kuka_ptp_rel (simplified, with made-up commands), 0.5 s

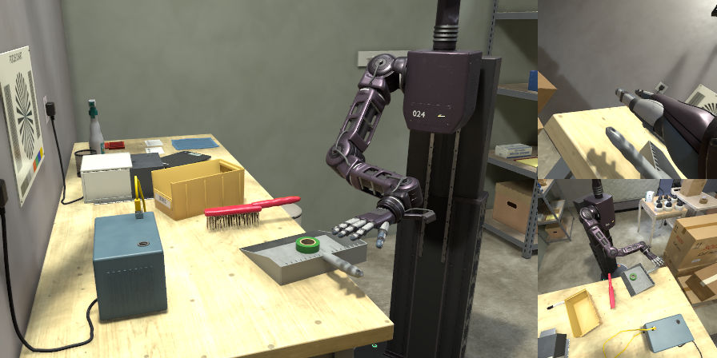R joints 43 7 -71 80 -27 -77 89, 598 36 82, 55 -5 -84, 81 -24 54, 41, tips 59 72 74, 29 121 81, 5 131 83, -19 123 81, -40 101 73. Torso joints 803. Camera 1487 415 556, -78 -55 -30, -58 82 0

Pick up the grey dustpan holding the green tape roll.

PTP_REL {A1 0.25, A2 -2.83, A3 -0.09, A4 -12.14, A5 -2.42, A6 8.30, A7 5.33}
GRIP(40.9)
SET_thumb({thumb_x -1.0, thumb_y 0.7, thumb_z -0.3})
SET_little({little_x -0.9, little_y 1.8, little_z -3.9})
